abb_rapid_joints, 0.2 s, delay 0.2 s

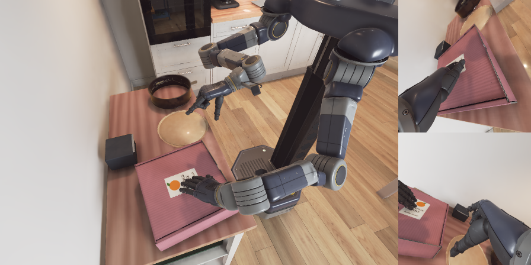R joints -1 72 -80 101 8 -101 88, 500 85 218, 45 9 -89, 89 -6 44, 72, tips 15 -12 123, 15 105 124, 7 44 74, -10 40 66, -21 39 59. L joints 50 55 -40 65 66 -91 -75, 565 354 90, 14 10 -98, -41 91 3, 27, tips 56 -104 74, 28 -142 99, 6 -150 106, -18 -145 97, -40 -123 85. Torso joints 574. Base. Camera 640 588 694, -16 -66 -74, -96 28 -4
T_ROB_R: MoveAbsJ [-0.6,72.0,-79.7,101.4,8.5,-101.5,87.8], vmax, fine, tool0;
T_ROB_R: g_MoveTo 71.5;
T_ROB_R: Set_thumb [15.3,-12.4,122.9];
T_ROB_R: Set_index [15.1,104.5,124.1];
T_ROB_R: Set_middle [6.6,43.7,74.0];
T_ROB_R: Set_ring [-9.8,40.4,65.9];
T_ROB_R: Set_little [-21.3,39.1,59.4];
T_ROB_L: MoveAbsJ [49.5,54.8,-40.2,65.3,65.9,-90.7,-74.9], vmax, fine, tool0;
T_ROB_L: g_MoveTo 27.2;
T_ROB_L: Set_thumb [56.1,-103.8,74.3];
T_ROB_L: Set_index [28.0,-141.6,99.3];
T_ROB_L: Set_middle [6.0,-150.5,105.8];
T_ROB_L: Set_ring [-17.5,-144.9,96.9];
T_ROB_L: Set_little [-39.7,-122.9,85.2];
Set_torso [573.9];
Set_base [0.0,0.0,0.0];

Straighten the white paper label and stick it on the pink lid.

T_ROB_R: MoveAbsJ [-0.6,72.0,-79.7,101.4,8.4,-101.5,87.8], vmax, fine, tool0;
T_ROB_R: Set_thumb [15.4,-11.8,123.1];
T_ROB_R: Set_index [15.1,105.5,124.0];
T_ROB_R: Set_middle [6.6,43.7,74.1];
T_ROB_R: Set_ring [-9.8,40.4,66.0];
T_ROB_R: Set_little [-21.0,39.2,58.8];
T_ROB_L: MoveAbsJ [55.5,59.4,-37.8,67.6,70.4,-102.3,-64.2], vmax, fine, tool0;
T_ROB_L: g_MoveTo 28.2;
T_ROB_L: Set_thumb [56.1,-103.7,74.3];
T_ROB_L: Set_index [26.8,-142.8,97.1];
T_ROB_L: Set_middle [4.4,-153.3,102.3];
T_ROB_L: Set_ring [-17.5,-144.3,97.5];
T_ROB_L: Set_little [-39.7,-122.4,85.5];
Set_base [-0.1,0.1,0.0];
